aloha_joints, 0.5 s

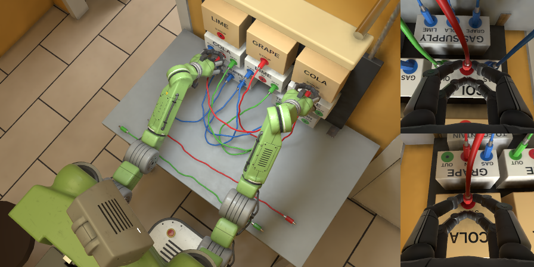R joints -7 27 66 40 24 -97 -55, 767 -137 339, 79 0 -62, 0 100 0, 11, tips 19 -12 146, 18 15 146, -18 5 143, -18 -5 144. L joints 6 10 59 51 27 -78 -74, 768 245 209, 82 0 -58, 0 100 0, 11, tips 18 13 147, 18 -14 146, -18 -5 143, -18 5 143. Torso joints 616. Base. Camera 131 -306 1571, 24 28 -93, 60 -79 -9
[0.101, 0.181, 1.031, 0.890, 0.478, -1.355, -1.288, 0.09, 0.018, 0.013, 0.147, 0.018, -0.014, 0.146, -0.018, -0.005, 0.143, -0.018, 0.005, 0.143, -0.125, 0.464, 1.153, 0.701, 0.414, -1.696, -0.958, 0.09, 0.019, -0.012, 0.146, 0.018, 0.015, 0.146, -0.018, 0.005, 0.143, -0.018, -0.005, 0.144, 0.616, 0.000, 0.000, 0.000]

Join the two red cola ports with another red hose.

[0.097, 0.253, 0.984, 0.836, 0.464, -1.321, -1.299, 0.00, 0.018, -0.015, 0.130, 0.019, 0.025, 0.121, -0.018, 0.024, 0.123, -0.018, -0.024, 0.123, -0.121, 0.532, 1.093, 0.657, 0.399, -1.656, -0.976, 0.00, 0.018, 0.012, 0.133, 0.019, -0.021, 0.124, -0.018, -0.022, 0.126, -0.018, 0.022, 0.126, 0.616, 0.000, 0.000, 0.000]
